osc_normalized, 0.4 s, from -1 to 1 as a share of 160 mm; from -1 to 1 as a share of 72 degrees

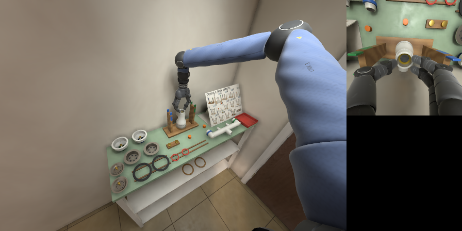R 863 -179 204, 0 0 -100, -35 94 0, 33, tips 0 -28 176, 15 27 178, -15 27 178. Base. Head -8 38. Camera 144 -17 716, 78 -10 -62, -13 -99 0

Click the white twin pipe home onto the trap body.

[-0.032, -0.049, 0.184, 0.001, 0.001, 0.024, 0.09, 0.000, -0.129, 0.000, 0.000, 0.129, 0.000, 0.000, 0.128, 0.000, 0.000, 0.000, 0.000, 0.000, 0.000]
